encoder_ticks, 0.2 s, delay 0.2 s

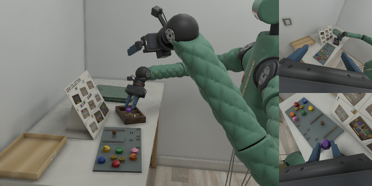R joints 53 59 -61 117 -99 56 -15, 717 -187 129, 27 58 -77, 91 -41 0, 33. L joints 20 69 26 120 -62 78 -16, 572 467 568, 50 -76 -41, -83 -56 2, 110. Torso joints 683. Base. Camera 478 1511 758, 10 -95 -30, -99 -12 3
2645,2714,1358,3384,921,2683,1877,33,2274,2832,2340,3409,1345,2932,1868,110,683,0,0,2048

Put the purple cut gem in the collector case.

2620,2773,1388,3315,1055,2685,1681,23,2273,2832,2340,3408,1345,2932,1867,110,683,0,0,2048
